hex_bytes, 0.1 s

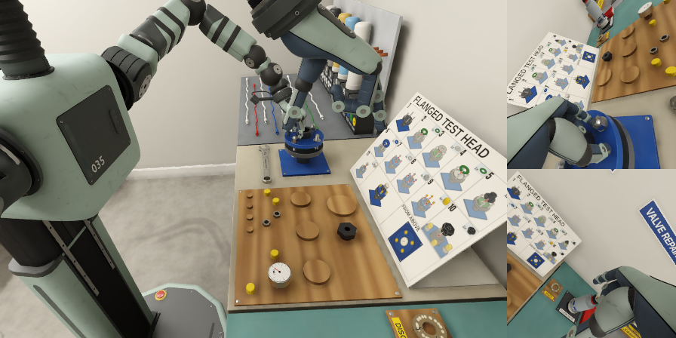R 80 146 278, -1 100 0, 99 1 -12, 61, tips 13 -11 103, 13 89 104, 5 37 62, -9 34 56. L 101 455 797, 1 100 0, -72 1 70, 19, tips 12 -19 105, 12 -63 105, 5 -37 63, -8 -34 55. Base. Camera 573, -4 59 81, 100 6 0

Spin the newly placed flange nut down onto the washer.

8008008008008008003F88008008008008008008008008008008008008517AF809800800800C76800800800800800800800800800800800800800800800
